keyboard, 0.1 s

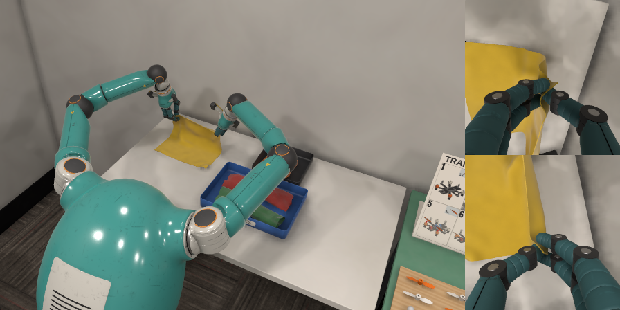R 1 1052 1421, -24 86 45, 53 -28 80, 0, tips 0 -3 144, 12 1 147, -12 -1 146. L -184 1048 1506, 23 94 24, 36 -31 88, 0, tips 0 7 146, 12 0 145, -12 -5 148. Base. Camera 1163, 3 64 77, 100 -5 0

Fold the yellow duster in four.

L> f1
